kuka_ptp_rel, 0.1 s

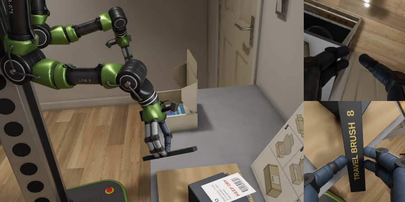R joints 28 -21 112 7 -66 91, 344 -434 904, 2 -63 -78, -64 -60 48, 23, tips 0 -19 144, 12 21 146, -12 21 146. L joints 0 -19 119 -30 -93 -91, 371 252 932, 13 -17 -98, 2 99 -17, 14, tips 0 16 146, 12 -15 147, -12 -16 147. Torso joints 763. Base. Camera 193 -1073 1423, 18 86 -47, 97 -25 -9

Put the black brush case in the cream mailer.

R: PTP_REL {A1 -2.09, A2 -0.31, A3 0.01, A4 -1.49, A5 -0.81, A6 -1.31}
R: GRIP(8.2)
L: GRIP(14.0)
